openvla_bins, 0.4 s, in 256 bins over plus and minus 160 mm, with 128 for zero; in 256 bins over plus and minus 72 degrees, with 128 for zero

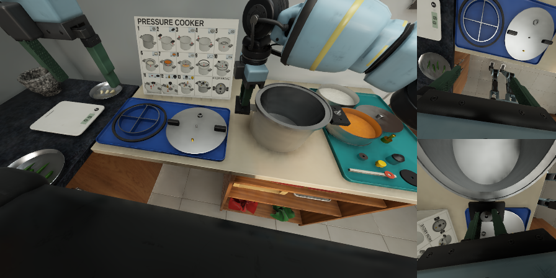R 116 -131 455, 0 59 81, 5 81 -59, 24. L -247 -125 281, 0 60 80, 98 14 -11, 110. Base. Camera 421, 0 -60 -80

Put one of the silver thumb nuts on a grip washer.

128 128 128 127 155 165 1 128 128 128 128 128 128 255 128 128 128
